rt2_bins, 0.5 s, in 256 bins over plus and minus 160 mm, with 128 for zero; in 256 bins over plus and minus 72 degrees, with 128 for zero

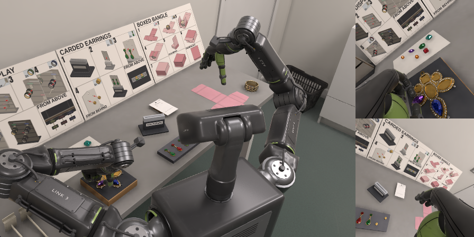R 439 -287 1173, 0 0 -100, 100 0 0, 96, tips 15 -12 123, 21 106 124, 4 106 125, -13 107 122, -28 104 102. L 398 147 892, 0 -1 -100, -94 -35 0, 7, tips 18 -31 106, 19 -61 107, 7 -45 64, -11 -42 57, -22 -41 51. Base. Camera -416 447 1790, 66 -47 -59, -53 -85 8

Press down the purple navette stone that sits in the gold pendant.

0 128 128 128 128 128 128 0 128 128 128 128 128 128 128 128 128 128 128 128 128 128 128 124 127 123 128 128 128 239 127 128 128 127 127 128 128 129 132 128 128 131 129 130 132 128 128 128
